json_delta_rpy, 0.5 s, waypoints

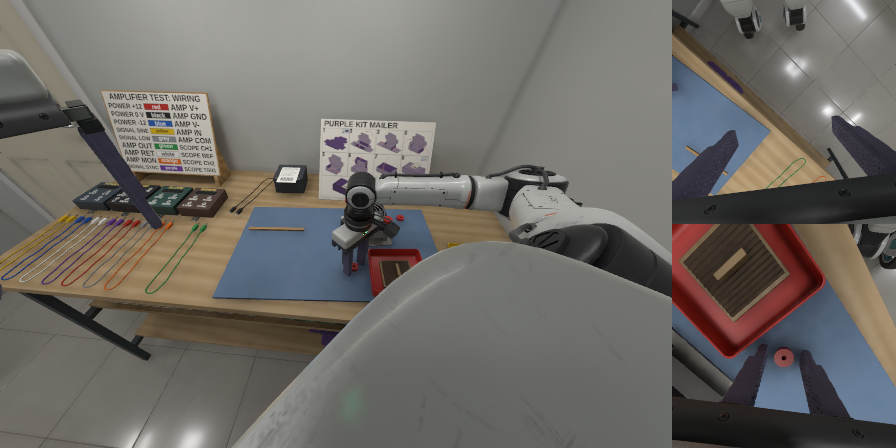R 357 -378 23, 0 0 -100, 6 100 0, 44. L 441 15 363, 0 0 -100, 0 100 0, 128. Base. Head -47 43. Camera 127 -60 548, 50 -53 -68, -73 -69 0

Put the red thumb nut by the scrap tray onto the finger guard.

{"right": {"position": {"x": 0.2, "y": 0.0, "z": 0.6}, "rotation": {"roll": 0.0, "pitch": 0.0, "yaw": -0.4}, "grip": 0.00}}
